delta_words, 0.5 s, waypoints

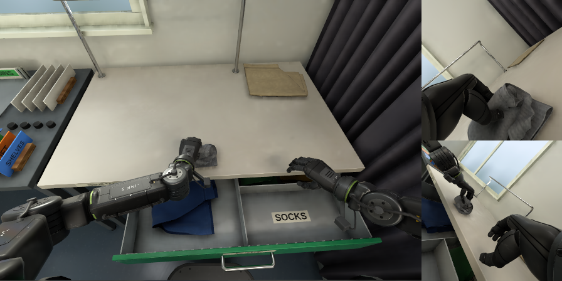R 250 517 258, -30 88 37, -55 -47 69, 34, tips 13 16 104, 17 63 106, 3 63 105, -10 63 102, -23 64 92. L -44 558 390, 11 82 57, -16 58 -80, 10, tips 14 -19 105, 17 -43 105, 3 -40 107, -11 -39 103, -23 -40 92. Base. Head 0 53. Camera 1392, 0 80 60, 100 0 0

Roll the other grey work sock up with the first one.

R right 0 close 1t500500501i500500500m500500501r500500500l500500500 L left 3 down 17 near 31 tipaway 16 ccw 5 tipright 2 close 10t500483495i499510496m501506497r500500500l500499500 B500500500
